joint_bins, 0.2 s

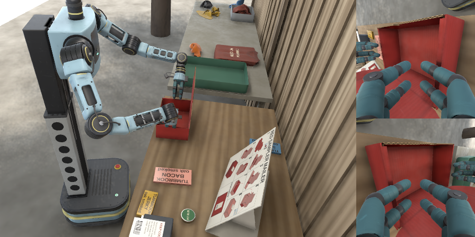R joints 15 45 -30 96 85 -61 -61, 469 -161 900, 18 68 -71, 19 68 71, 13, tips 19 -15 131, 19 15 131, -19 15 131, -19 -15 131. L joints 44 14 -40 52 82 -82 -90, 525 43 898, -18 -70 -69, 18 67 -72, 14, tips 19 15 131, 19 -15 131, -19 -15 131, -19 15 131. Torso joints 793. Base. Camera 295 -1238 1770, 15 77 -62, 99 -14 6

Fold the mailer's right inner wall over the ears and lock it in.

127 125 126 121 128 131 121 31 128 128 128 128 128 128 128 128 128 128 128 128 129 124 128 116 127 131 119 33 128 128 128 128 128 128 128 128 128 128 128 128 128 128 128 128
